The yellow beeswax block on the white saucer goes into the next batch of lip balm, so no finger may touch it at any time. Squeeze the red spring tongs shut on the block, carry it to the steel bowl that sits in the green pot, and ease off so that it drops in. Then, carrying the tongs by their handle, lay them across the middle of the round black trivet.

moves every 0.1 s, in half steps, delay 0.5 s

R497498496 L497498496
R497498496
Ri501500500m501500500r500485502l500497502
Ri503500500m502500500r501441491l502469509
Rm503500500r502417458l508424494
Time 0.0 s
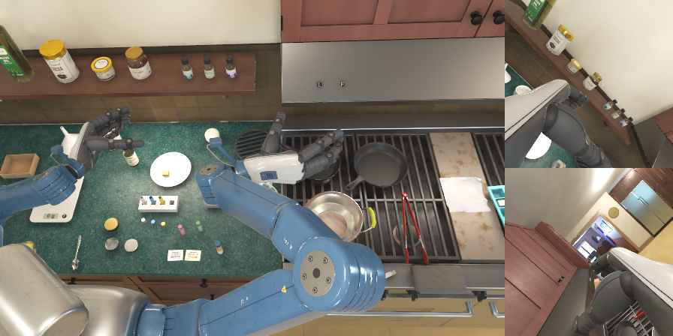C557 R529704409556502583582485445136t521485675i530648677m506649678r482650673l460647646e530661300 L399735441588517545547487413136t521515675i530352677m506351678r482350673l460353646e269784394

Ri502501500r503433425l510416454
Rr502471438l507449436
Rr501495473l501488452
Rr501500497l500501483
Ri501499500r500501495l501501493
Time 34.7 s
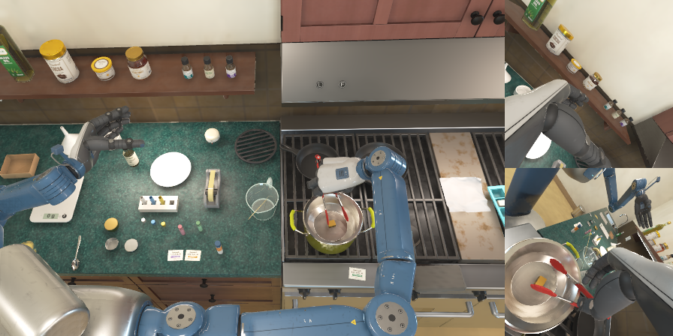C557 R551804420495597525400497493032t524539677i533593678m509593678r486557594l469556585e567749304 L399735441588517545547486413136t521515675i530352677m506351678r482350673l460353646e269785393

R504508497t497496500m500503500
R504510499t496494501i500502500
R506514501t496492501i500503500m500502500
R506518501t496491502m500502500
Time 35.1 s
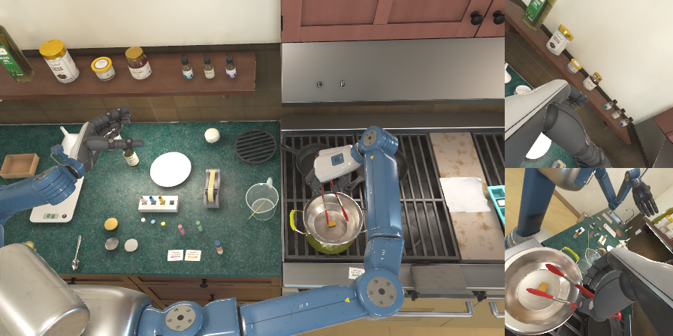C557 R551804422499600504400499493035t525538676i533594678m509594678r486557594l469556585e565754319 L399735442588517545547486413136t521515675i530352677m506351678r482350673l460353646e269785394

R504522501t495490502
R498518500t497495501
R496504499t500501500
R495500497t501502500
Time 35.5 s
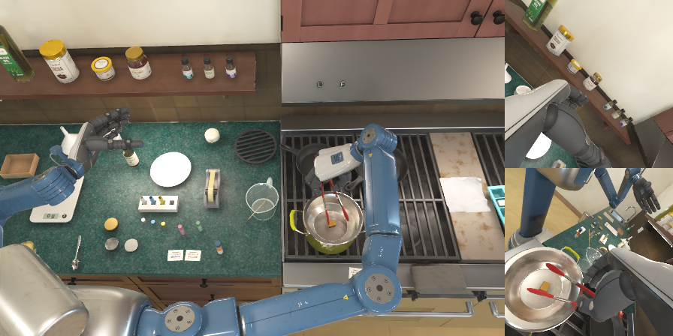C557 R552804422500600504400500493036t524539676i533597678m509597678r486557594l469556585e565754319 L398735441588517545547487413136t521515675i530352677m506351678r482350673l460353646e268785393

R495502497t501503499
Rt501504499
Rt501505499
Rt502506500
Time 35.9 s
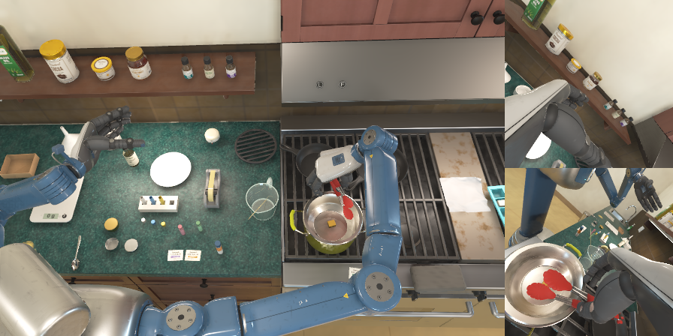C557 R553808422500600503400500493047t519530677i533599678m509599678r486557594l469556585e565755320 L399735442588517545547486413136t521515675i530352677m506351678r482350673l460353646e269785394

Rt502506500
R495500497t502506500
R493500495t502506499
R493500493t502507499
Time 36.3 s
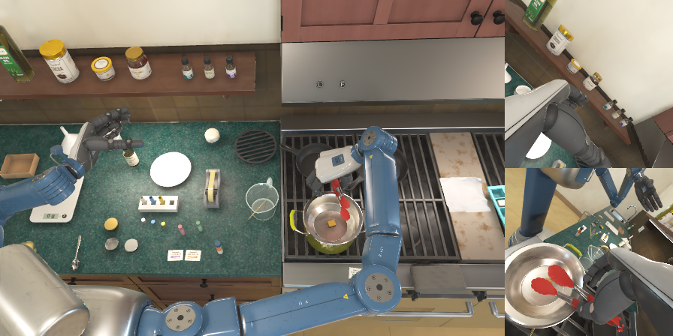C557 R553808422500600503400500493046t520531677i533599678m509599678r486557594l469556585e565755319 L399735441588517545547486413136t521515675i530352677m506351678r482350673l460353646e268785393

R493500493
R493500493t502506500
R493500493
R493500493
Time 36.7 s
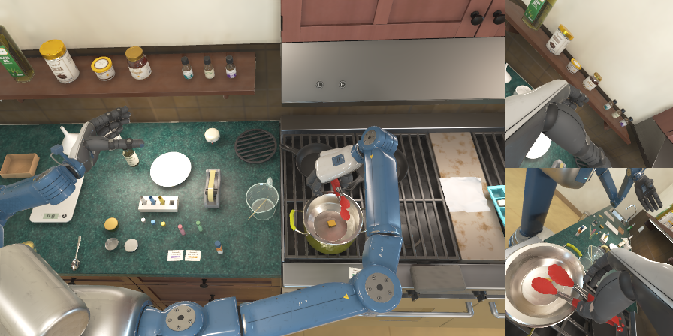C557 R553808422500600504400500493045t520532677i533599678m509599678r486557594l469556585e565755319 L399735441588517545547486413136t521515675i530352677m506351678r482350673l460353646e268785393

R493500493t502504499
hold
Rt501503499
hold
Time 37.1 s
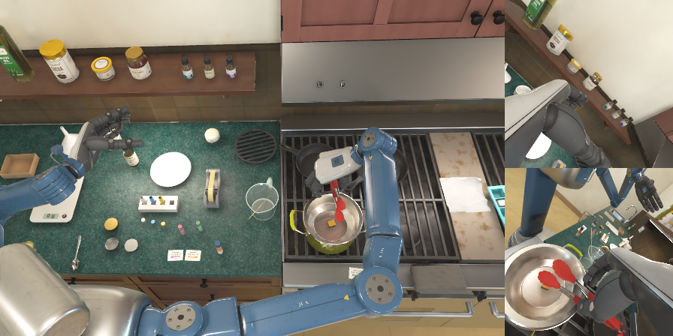C557 R552808421500600504400500493042t521535677i533599678m509599678r486557594l469556585e565755318 L399735441588517545547486413136t521515675i530352677m506351678r482350673l460353646e268785393

Rt500501500
hold
Rt500499500
R498496498
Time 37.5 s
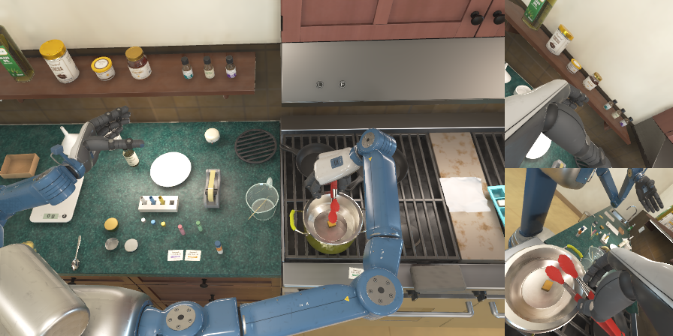C557 R552808421500600504400500493040t522537676i533599678m509599678r486557594l469556585e565755317 L399735441588517545547486413136t521515675i530352677m506351678r482350673l460353646e268785393

hold
R500496498t500499501
R499494496t499498501
hold
R498494498
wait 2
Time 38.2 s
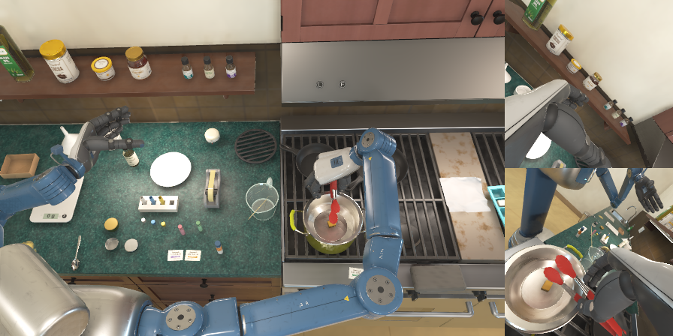C557 R552808421499600503400500493041t522537676i533599678m509599678r486557594l469556585e565755318 L399735441588517545547486413136t521515675i530352677m506351678r482350673l460353646e268785393

hold
hold
R497498496
Rt501500499
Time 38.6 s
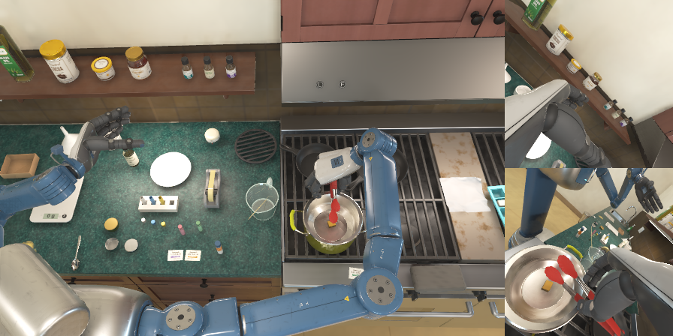C557 R552808421499600504400499493042t521535677i533599678m509599678r486557594l469556585e565755318 L399735441588517545547486413136t521515675i530352677m506351678r482350673l460353646e268785393

Rt502500499
hold
hold
hold
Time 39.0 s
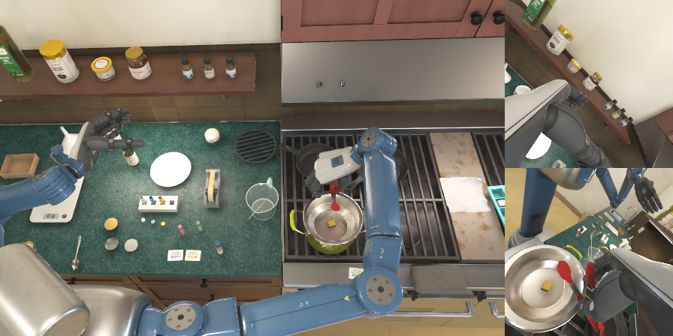C557 R552807421499600504400500493043t520535677i533599678m509599678r486557594l469556585e565755318 L399735441588517545547486413136t521515675i530352677m506351678r482350673l460353646e268785393

hold
Rt501500501
hold
Rt502500501
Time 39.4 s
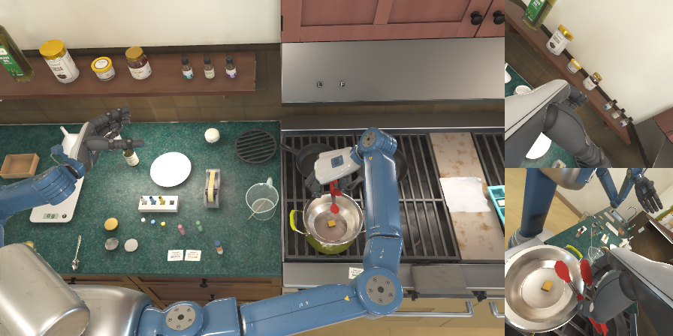C557 R552808421499600504400500493043t521534676i533599678m509599678r486557594l469556585e565755318 L399735441588517545547486413136t521515675i530352677m506351678r482350673l460353646e268785393

hold
hold
hold
hold
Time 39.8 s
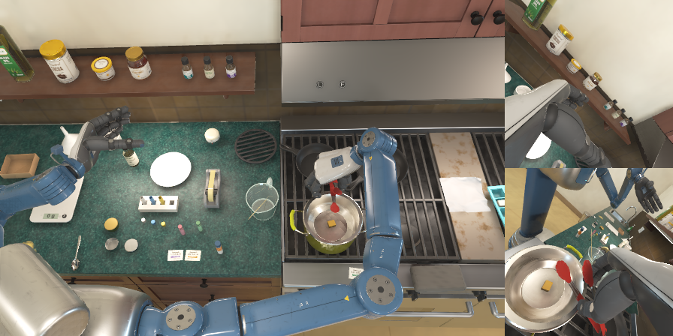C557 R552808421499600504400500493043t521534676i533599678m509599678r486557594l469556585e565755318 L399735441588517545547486413136t521515675i530352677m506351678r482350673l460353646e268785393

Rt500501500
hold
R495500497
R495500495t500500499
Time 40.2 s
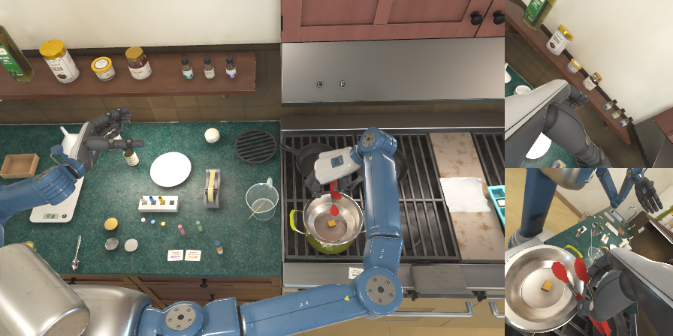C557 R552808421499600504400500493043t522534677i533599678m509599678r486557594l469556585e565755318 L399735441588517545547486413136t521515675i530352677m506351678r482350673l460353646e268785393

R495500495
R495502495
hold
R497498494t500501500
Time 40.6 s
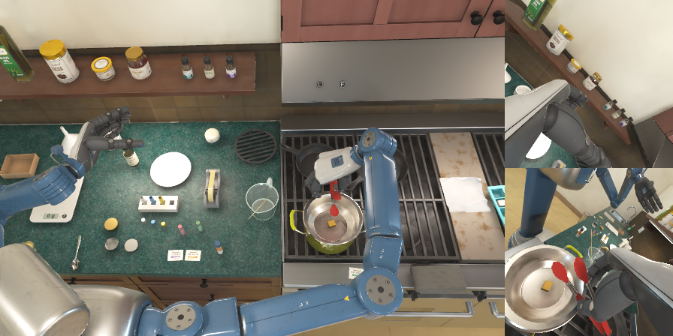C557 R552808421499600504400500493043t522535677i533599678m509599678r486557594l469556585e565755317 L399735441588517545547486413136t521515675i530352677m506351678r482350673l460353646e268785393

R497498494
R497498492
R497498492
R496498490
